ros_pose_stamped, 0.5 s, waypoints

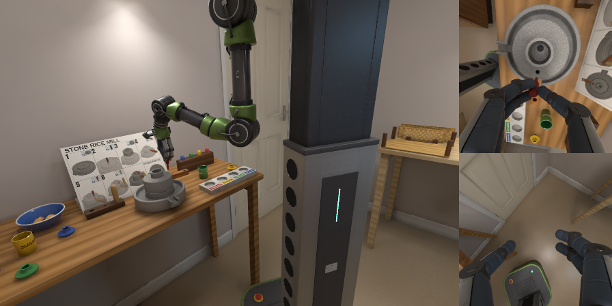R 410 -346 249, 47 -17 -87, -34 -94 -1, 64, tips 0 -41 145, 12 40 147, -12 40 146. L 324 492 194, -8 -4 -100, 88 46 -9, 5, tips 0 11 144, 12 -9 146, -12 -12 146. Base. Camera -669 453 511, 92 -24 -31, -27 -96 -6
right_pose: {position: {x: 0.4100, y: -0.3459, z: 0.2493}, orientation: {x: 0.951, y: -0.170, z: 0.256, w: 0.042}}
right_gripper: {position: 0.0635}
right_thumb: {thumb_x: 0.0000, thumb_y: -0.0409, thumb_z: 0.1454}
right_index: {index_x: 0.0115, index_y: 0.0396, index_z: 0.1466}
right_middle: {middle_x: -0.0115, middle_y: 0.0398, middle_z: 0.1464}
left_pose: {position: {x: 0.3236, y: 0.4921, z: 0.1945}, orientation: {x: -0.518, y: -0.854, z: 0.038, w: 0.025}}
left_gripper: {position: 0.0050}
left_thumb: {thumb_x: 0.0000, thumb_y: 0.0114, thumb_z: 0.1445}
left_index: {index_x: 0.0115, index_y: -0.0095, index_z: 0.1459}
left_middle: {middle_x: -0.0115, middle_y: -0.0119, middle_z: 0.1464}
base: {forward: 0.0000, left: 0.0000, turn_left: 0.000}

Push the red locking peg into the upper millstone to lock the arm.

right_pose: {position: {x: 0.4101, y: -0.3458, z: 0.2492}, orientation: {x: 0.951, y: -0.170, z: 0.257, w: 0.042}}
right_gripper: {position: 0.0638}
right_thumb: {thumb_x: 0.0000, thumb_y: -0.0408, thumb_z: 0.1454}
right_index: {index_x: 0.0115, index_y: 0.0400, index_z: 0.1466}
right_middle: {middle_x: -0.0115, middle_y: 0.0404, middle_z: 0.1464}
left_pose: {position: {x: 0.3191, y: 0.5039, z: 0.1858}, orientation: {x: -0.519, y: -0.854, z: 0.041, w: 0.012}}
left_gripper: {position: 0.0000}
left_thumb: {thumb_x: 0.0000, thumb_y: 0.0056, thumb_z: 0.1421}
left_index: {index_x: 0.0115, index_y: -0.0046, index_z: 0.1440}
left_middle: {middle_x: -0.0115, middle_y: -0.0050, middle_z: 0.1442}
